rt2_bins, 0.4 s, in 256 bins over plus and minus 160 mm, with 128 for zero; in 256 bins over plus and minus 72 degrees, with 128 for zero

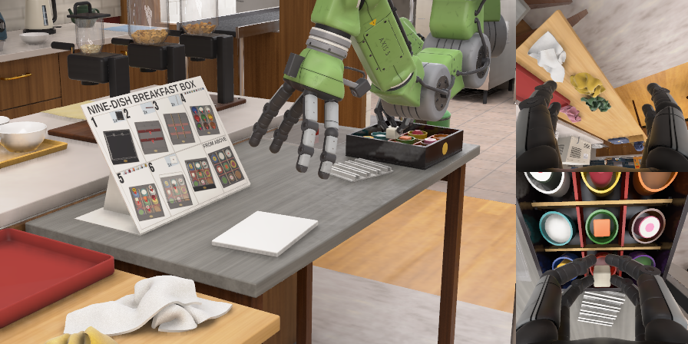R 294 -555 90, 0 0 -100, -95 30 0, 11, tips 18 -15 144, 18 12 144, -18 20 147, -18 -20 147. L 254 632 322, 27 26 -93, -69 72 0, 126, tips 18 74 147, 18 -74 147, -18 -74 147, -18 74 147. Base. Camera -78 1765 642, 30 -91 -28, -95 -32 0

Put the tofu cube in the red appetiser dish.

0 127 128 108 128 128 128 233 128 128 128 128 128 128 128 128 128 128 128 128 128 128 128 128 128 128 0 128 128 128 128 128 128 128 128 128 128 128 128 128 128 128
